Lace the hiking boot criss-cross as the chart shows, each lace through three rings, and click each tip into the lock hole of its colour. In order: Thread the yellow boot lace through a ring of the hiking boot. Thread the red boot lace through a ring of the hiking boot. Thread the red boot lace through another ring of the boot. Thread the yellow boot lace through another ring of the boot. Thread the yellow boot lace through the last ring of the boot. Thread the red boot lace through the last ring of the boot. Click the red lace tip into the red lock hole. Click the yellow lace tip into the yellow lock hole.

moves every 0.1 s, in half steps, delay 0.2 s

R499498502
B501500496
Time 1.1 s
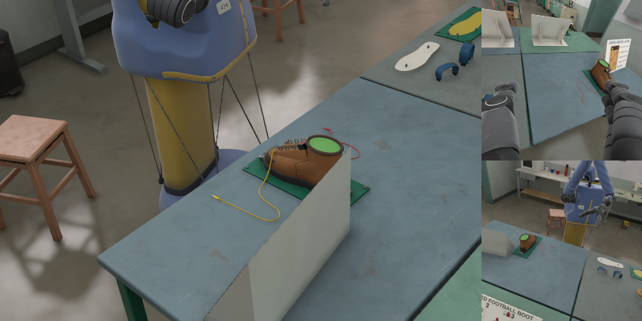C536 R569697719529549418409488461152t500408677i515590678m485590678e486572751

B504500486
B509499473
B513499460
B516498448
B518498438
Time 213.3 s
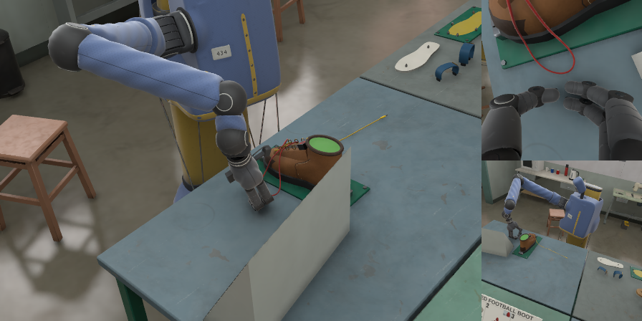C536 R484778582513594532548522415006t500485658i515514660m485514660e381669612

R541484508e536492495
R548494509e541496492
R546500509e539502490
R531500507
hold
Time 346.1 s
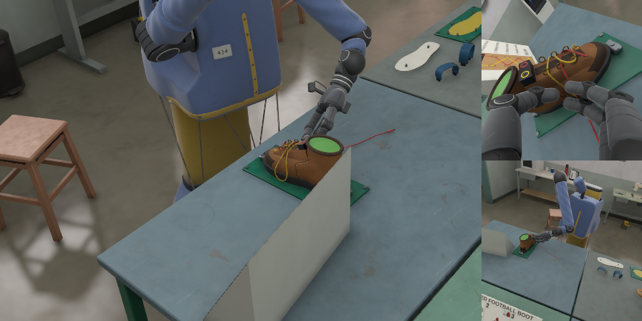C536 R526759611450558435478564574006t500485658i515514660m485514660e494631675

hold
hold
R498496500
R496496499
R493498498
R493498498
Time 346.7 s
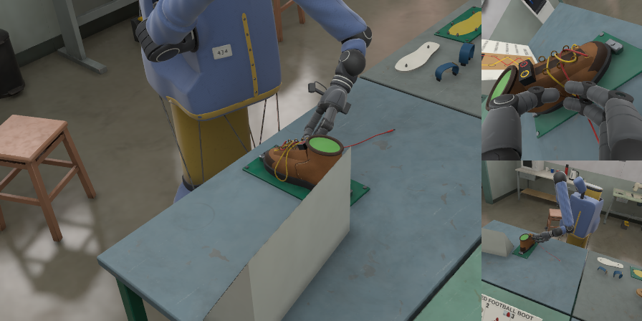C536 R526759610450558435478564574006t500485658i515514660m485514660e494631675

hold
hold
hold
Re508504506
R498498500e512500516
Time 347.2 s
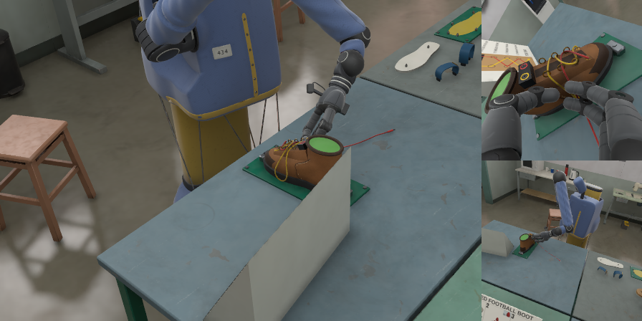C536 R525759610450558435478564574006t500485658i515514660m485514660e493630674

R498498499e512500514
R498500499
R498500500500500500500
R498500499
hold
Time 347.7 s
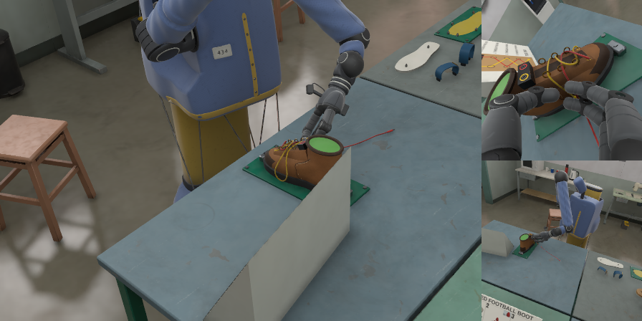C536 R524759609450558435478564574006t500485658i515514660m485514660e494630677

R498498500
R498500500
R498500499
hold
R498500499499500502500
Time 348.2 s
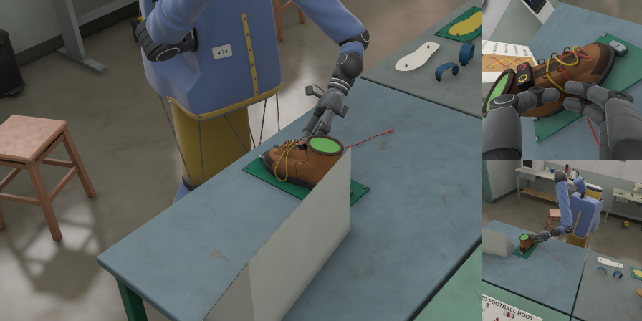C536 R524760608450558435478564574006t500485658i515514660m485514660e494630676

hold
R500498502500500500500t500499501
hold
Rt500499501
hold
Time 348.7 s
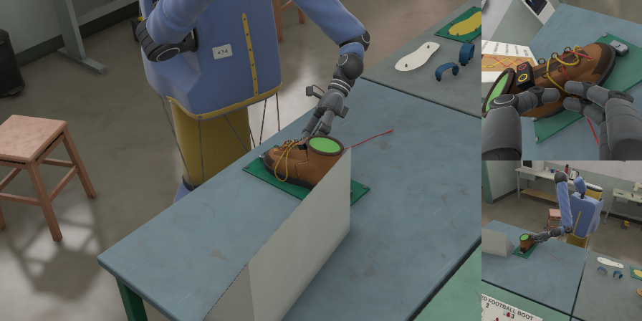C536 R524760608450557435477564574006t500485658i515514660m485514660e495630676

hold
Rt500499501
Rt500503501i500496500m500496500
Rt500504500i500495500
Rt500504500i500495500m500496500
Rt500504500i500495500m500495500
Rt500504500i500495500
Ri500495500m500495500
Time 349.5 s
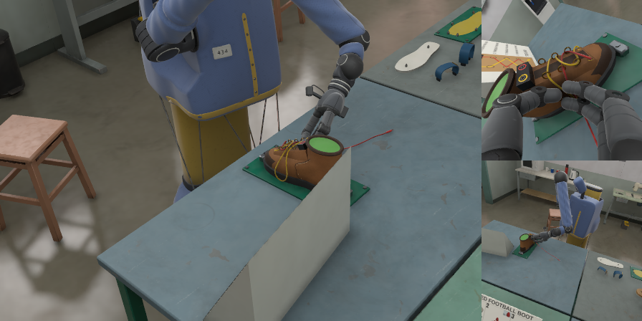C536 R524760608450557435477564574000t500490658i515508660m485509660e495630676

Rt500504500i500496500m500495500
Rt500504500
Rt500504500
Rt500502498i500497498m500497498
Rt500504497i500495497m500495497
Rt500503498m500496498
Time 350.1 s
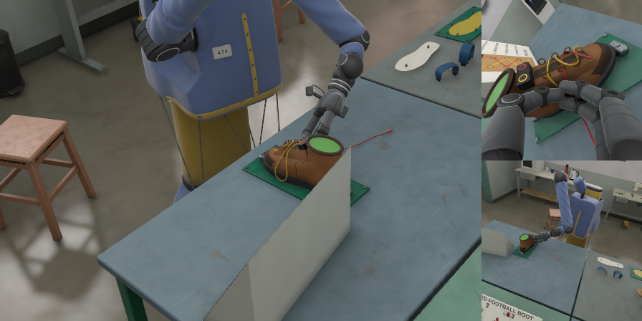C536 R524760608450557435477564574000t500493659i515505661m485505661e495630676

Rt500503498i500496498m500496498
hold
hold
hold
R501496504
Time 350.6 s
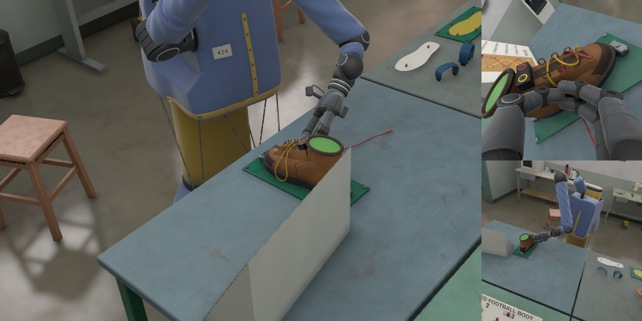C536 R524760608450557435478564574000t500493659i515503660m485505660e495630676

R503496505t500504498m500496498
R504496507
R504496507e501508489
R504496507t500504497e499512480
R505496505i500496498e501510485
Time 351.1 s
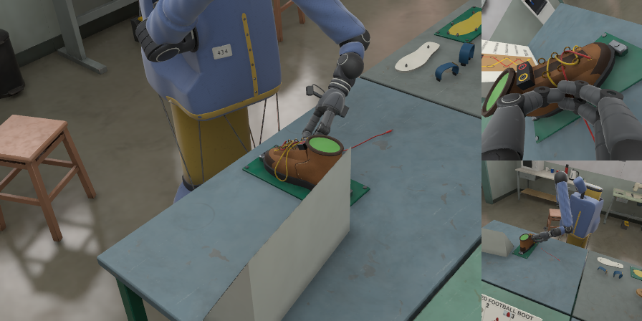C536 R524760609450557435477564574000t500493659i515503660m485504660e495631676

R506496507m500495497
R506496509
R504496507
R503496503
hold
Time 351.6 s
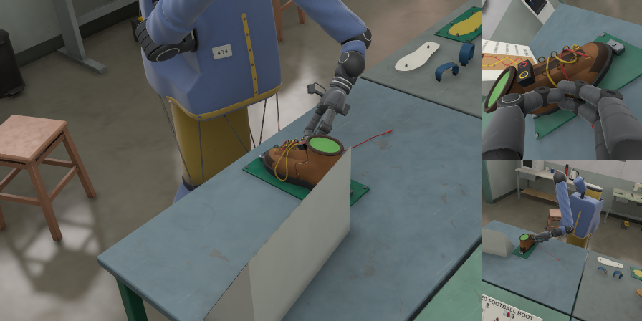C536 R526759610450557435477564574000t500493658i515502660m485504660e495631675

Rt500505497
hold
hold
Rm500495497
Ri500496497
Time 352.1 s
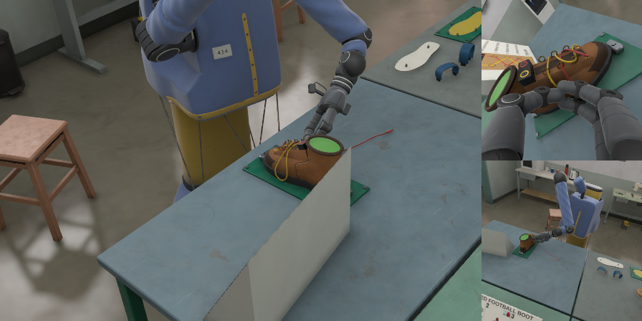C536 R526759610450557435477564574000t500493658i515502660m485504660e495631675

hold
R507494502501502496500e498498500
R515490502504504491500m500494497e493490506
R521488503505506486500t500506496i500495497e490486509
R521488503507506486500e487486507
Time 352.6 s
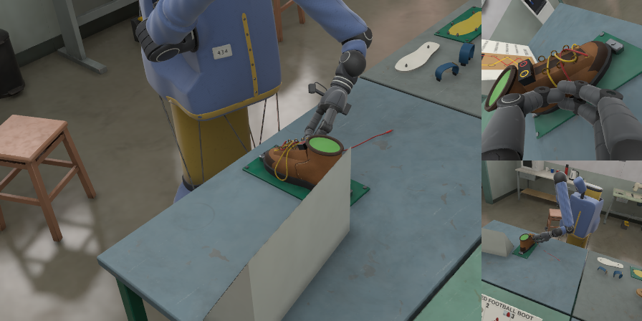C536 R527759610450559436480564574000t500493658i515502659m485504660e494630676

R523488503508508484500e480488493
R527490502509510479500
R531492501513512476500
R533494502514516474500
R538492503516516471500
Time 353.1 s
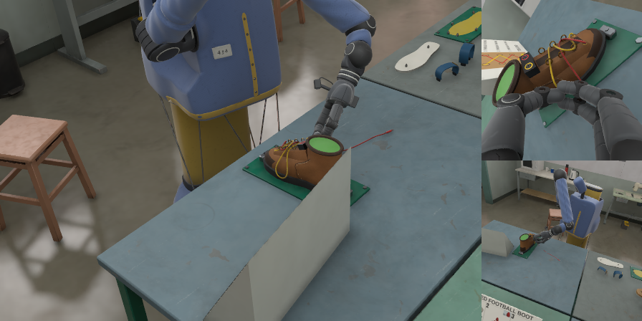C536 R534757611456571445496560580000t500494658i515502659m485504660e487627673

R538492503516516471500
R536492504516518471500
R536494504515518469500e449510445
R541496506518516471500e454514447
R548498511518518473500
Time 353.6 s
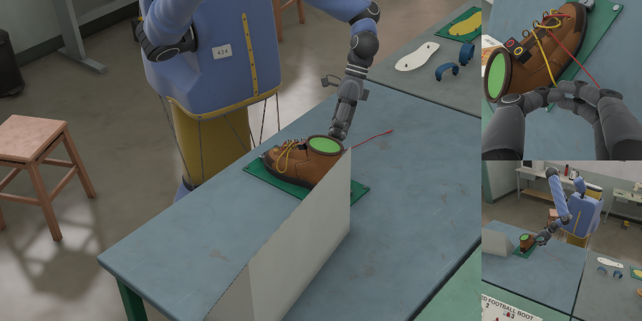C536 R544756611469587463523545586000t500494658i515502659m485504660e475627659

R558500517519520477500
R565504521519518477500
R566504525519518477500e487552439
R564504525521520478500e490554441
R565506523521520478500
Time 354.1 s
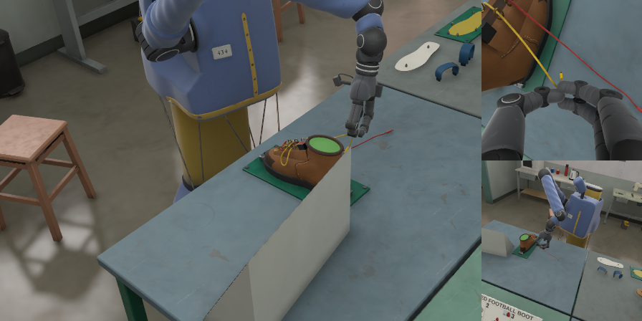C536 R559757616485597483546522586000t500494658i515502659m485504660e469636646

R563506524519518479500
R544502518513512485500
Rt500498501i500505501m500503500
hold
hold
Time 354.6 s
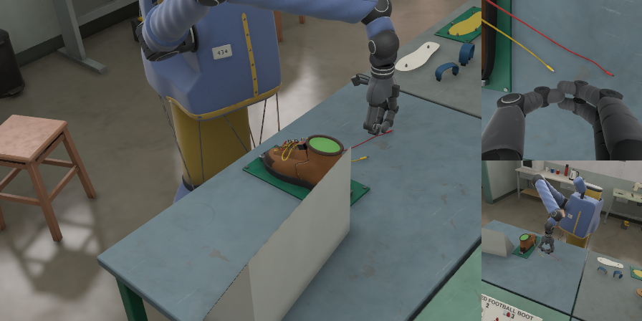C536 R574759621499600500561501579000t500494658i515502659m485504660e468645636

Rt500501499i500501499m500499499
Rt500501499i500500499
R502500501t500501500m500499500
R503500503
hold
hold
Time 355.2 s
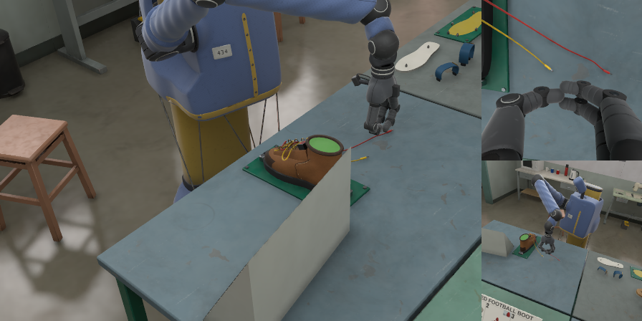C536 R574759621500600500561500579000t500493658i515506660m485506660e468645636

hold
hold
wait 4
R495512495500492500500t500499500m500500499
R486526487500482500500t500497500i500503500m500503500
R484532483502478500500t500494500i500506500m500506500
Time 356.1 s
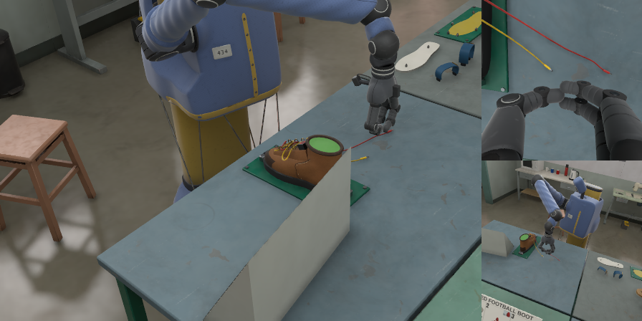C536 R574760621500600500559500581000t500493658i515506660m485506660e467646636

R486530485502480500500t500493500i500507500m500507500
R486530485500480500500e496510491
R486528487498480500500
R492514494500488498500
R498504499500496500500
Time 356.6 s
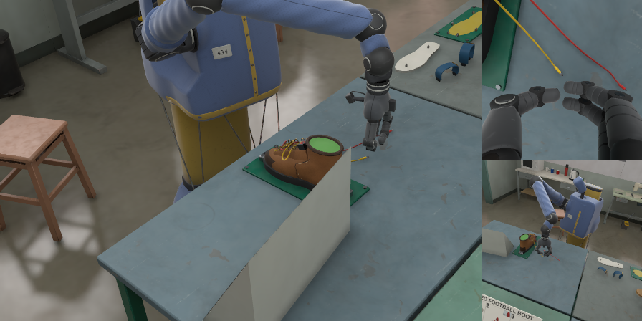C536 R570768616500600501544500590005t500486658i515513660m485513660e466648633

hold
hold
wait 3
R500496502
hold
hold
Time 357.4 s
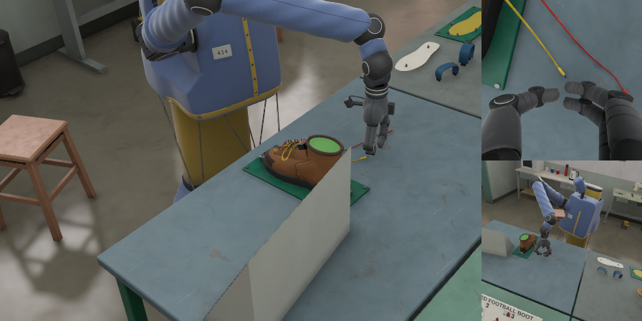C536 R570770615500600501540500592006t500485658i515513660m485513660e465648632

hold
R485516508
R474534513498500499500
R476534512
R485524508
R493518506
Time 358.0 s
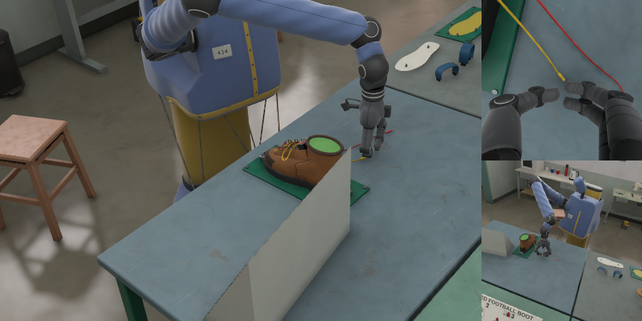C536 R566775617500600500540500592006t500485658i515513660m485513660e462650629

R499516504
R500508502
hold
hold
hold
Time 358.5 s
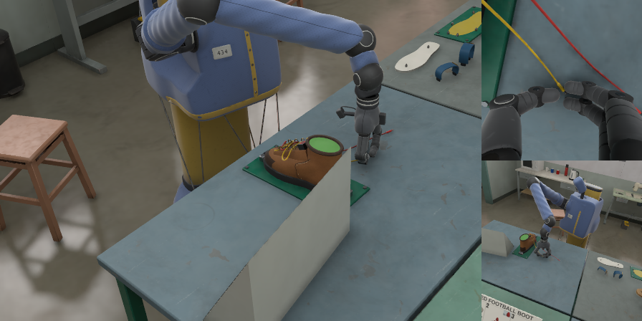C536 R565779617500600500540500592006t500485658i515513660m485513660e461652628

R500498502
R500500502
hold
R500500502
R500500502
hold
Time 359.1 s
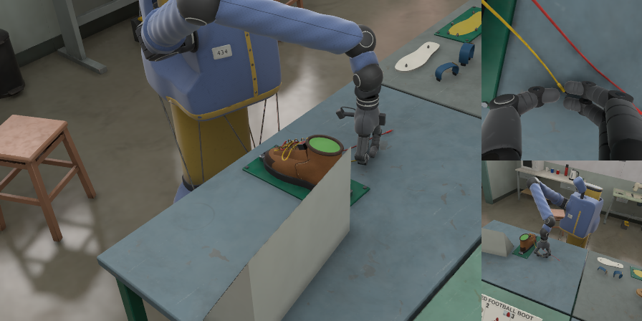C536 R565779617500600500540500592006t500485658i515513660m485513660e461653627

R500500502
hold
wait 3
R501498504
R501500504
R500502502
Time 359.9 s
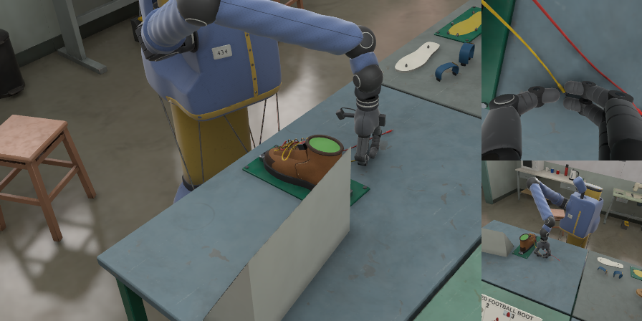C536 R565780617500600500540500592006t500485658i515513660m485513660e461653627

hold
R500500502
Ri500501501
hold
Rt500500501
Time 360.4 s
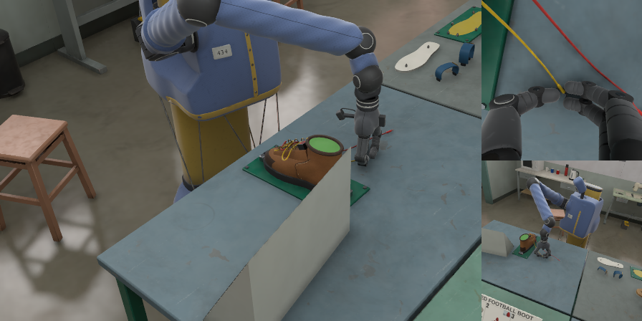C536 R565780617500600500540500592006t500485658i515513660m485514660e462653627

Rm500501501
hold
Rt500505501i500496501m500496501
Rt500505500m500495500
Ri500495500m500495500
R500500502t500500499i500499500m500499500
Rt500501499i500498499m500499499
Rt500503498i500497498m500497498
Rt500504498
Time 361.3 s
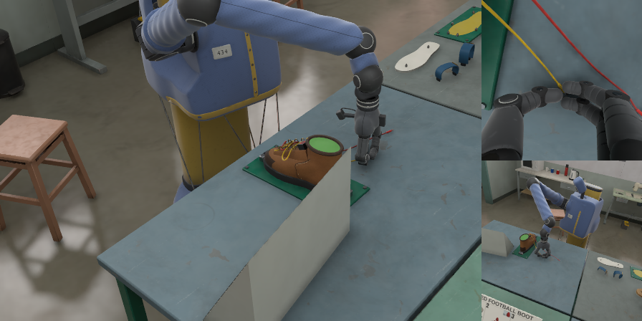C536 R565780617500600500540500592000t500490658i515510660m485509660e462653627

hold
R500498502t500501500i500499500
hold
Ri500498500
hold
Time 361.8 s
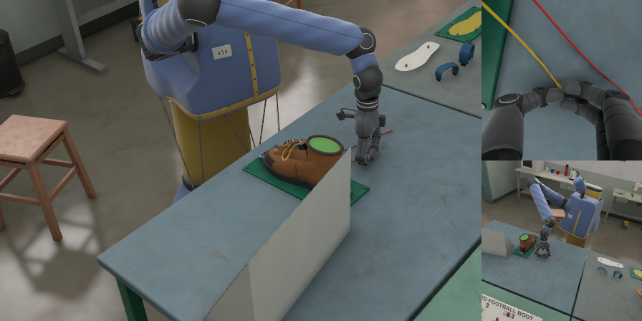C536 R565780617500600500540500592000t500491658i515509659m485507659e462653627

hold
R503494503
R507488504
R516484508t500502499
R528484514
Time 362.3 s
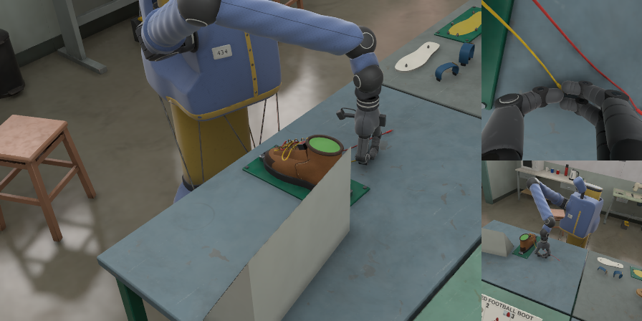C536 R565779617500600500540500591000t500491658i515508660m485507659e462653627

R542488519500502500500
R553490522500506500500m500499500
R555494523500516500500
R552498520500526500500i500498499e551520514
R544502518500526500500
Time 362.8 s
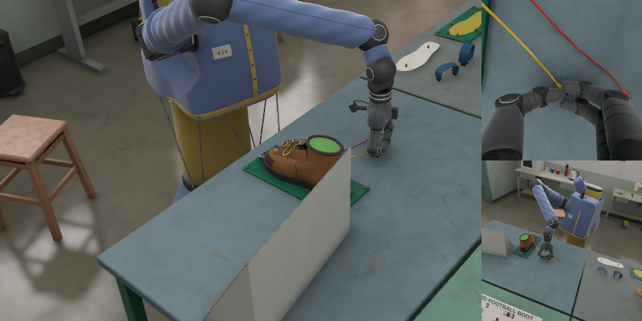C536 R577777622500600500546500589000t500491658i515509660m485507659e472655631

R535504516500522500500
R526506512500512500500
R518506508
R514508507
R512510507500500498500
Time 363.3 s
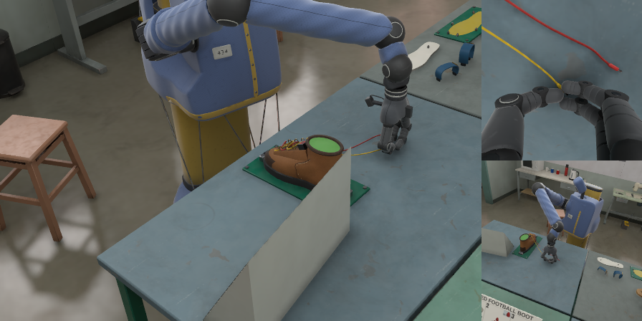C536 R585778625500600500559500581000t500491658i515508660m485506659e480658634

R507506504
hold
hold
hold
hold
hold
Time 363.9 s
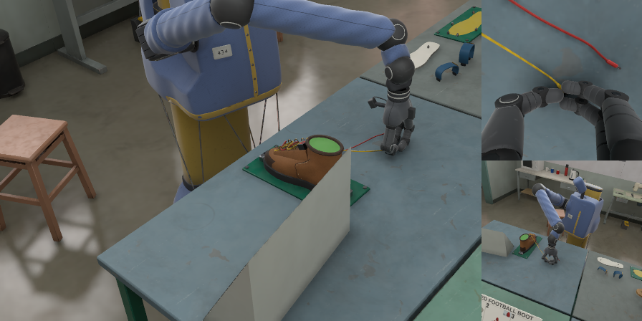C536 R587780626501600500559500581000t500491658i515508660m485506659e481660634

Rt500501499
Rt500501500i500499500
Rt500499500i500501500m500501500
Rt500497500i500503500m500503500
Rt500496500i500504500m500504500
Rt500496500i500504500m500505500
Rt500497500m500504501
Rt500498500m500503501
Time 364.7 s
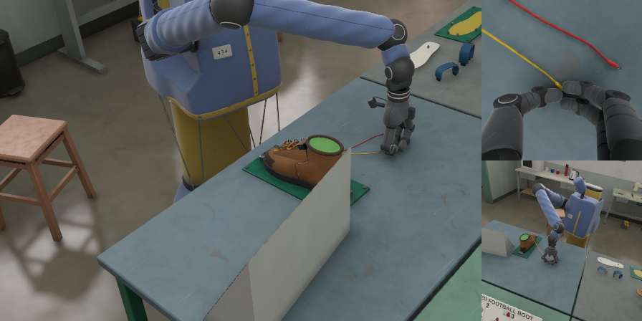C536 R587780626501600500559500581000t500488658i515511660m485509659e481660634

Rt500498500m500502501
hold
hold
hold
hold
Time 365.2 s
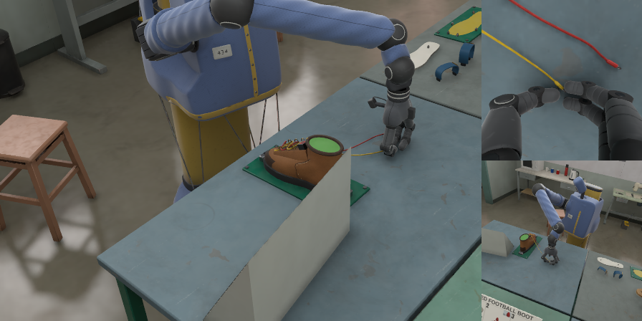C536 R587780626501600500559500581006t500485658i515513660m485513660e481660634

hold
R500486502
R501474504500498502500
R499460506500490502500
R500448508500478500500
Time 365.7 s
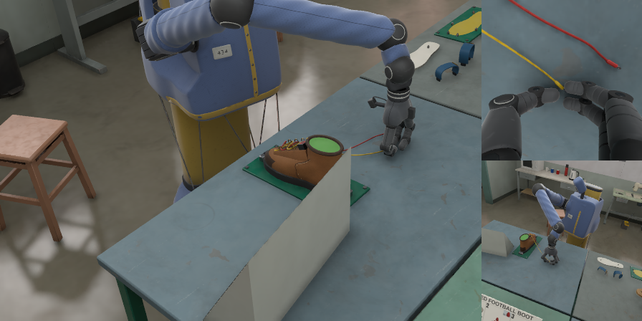C536 R587778625500600500559500581006t500485658i515513660m485513660e481658635

R498426509498462500500e497446538
R497406513499448502500e499430554
R498388517500440502500e497424563
R498380517500434502500
R498376517499430502500
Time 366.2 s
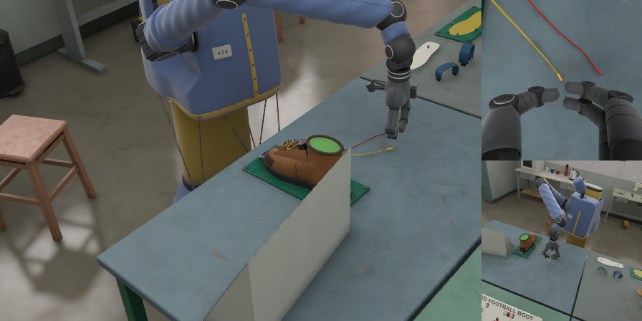C536 R586759628500600500529500596006t500485658i515513660m485513660e479642646

R496376517499430502500
R497378521500430502500
R495388522500430502500
R495426520500428502500e502452574
R498468517500424502500
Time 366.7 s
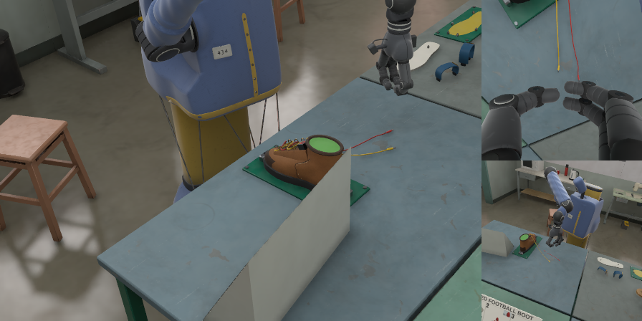C536 R585726632499600499465500594006t500485658i515513660m485513660e475622668

R499490515500424502500e506484532
R498494515500424502500e504492517
R496492517500424502500e499496506
R494492518500422502500e499496504
R496494517500422502500e501498504
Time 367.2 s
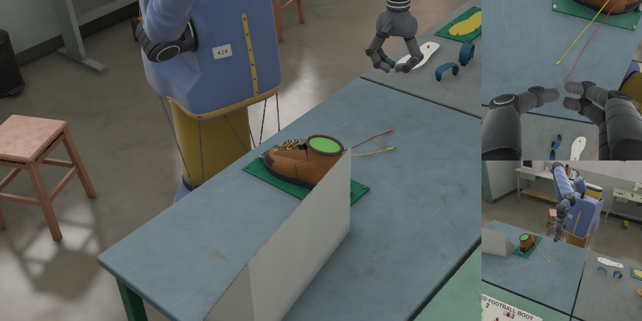C536 R584719636498600499412499547006t500485658i515513660m485513660e475616677

R498498517500424502500e503500503
R498500515500424502500e503498503
R498508515500422502500e501502498
R496546517503424503500e505510486
R495588522503426503500e508524467
